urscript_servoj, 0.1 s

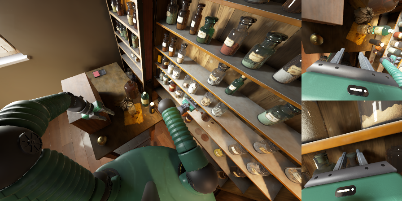R joints -17 83 -28 96 -103 67 4, 561 -485 134, 44 -89 10, -90 -44 0, 36. L joints 16 9 -6 122 29 54 -21, 412 234 254, 13 -36 -92, 32 -87 38, 54. Torso joints 655. Base. Camera 102 -4 848, 56 -6 -83, -11 -99 0
servoj([-0.2894, 1.4419, -0.4934, 1.6677, -1.8061, 1.1776, 0.0665]) # right
rq_move(171) # right
servoj([0.2784, 0.1642, -0.1113, 2.1222, 0.5108, 0.9403, -0.3624]) # left
rq_move(130) # left
set_torso([0.655])
set_base([0.000, 0.000, 0.0000])

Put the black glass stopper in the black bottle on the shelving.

servoj([-0.2928, 1.4309, -0.4925, 1.6807, -1.8093, 1.1688, 0.0711]) # right
rq_move(130) # right
servoj([0.2807, 0.1617, -0.1127, 2.1231, 0.5110, 0.9428, -0.3650]) # left
